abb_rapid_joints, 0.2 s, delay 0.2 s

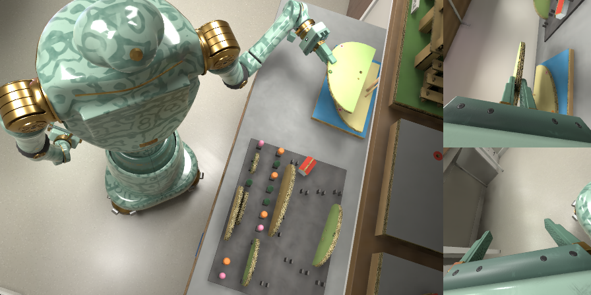R joints -2 20 -95 28 -85 50 25, -215 -260 490, -81 25 -53, 53 71 -47, 110. L joints 2 18 110 103 135 -126 -103, 152 643 1003, 98 16 -9, -8 -4 -100, 11. Torso joints 302. Base. Camera 558 -64 1945, -27 24 -93, 42 90 11
T_ROB_R: MoveAbsJ [-1.9,20.0,-95.4,27.7,-84.9,50.4,25.3], vmax, fine, tool0;
T_ROB_R: g_MoveTo 110.0;
T_ROB_L: MoveAbsJ [2.3,17.8,109.9,102.9,135.0,-125.5,-102.8], vmax, fine, tool0;
T_ROB_L: g_MoveTo 11.5;
Set_torso [301.7];
Set_base [0.0,0.0,0.0];

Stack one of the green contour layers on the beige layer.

T_ROB_R: MoveAbsJ [-1.9,19.7,-95.3,27.0,-84.7,50.6,24.7], vmax, fine, tool0;
T_ROB_L: MoveAbsJ [4.4,18.9,115.6,94.7,136.7,-126.8,-111.6], vmax, fine, tool0;
T_ROB_L: g_MoveTo 8.8;
Set_base [-0.1,0.0,0.0];
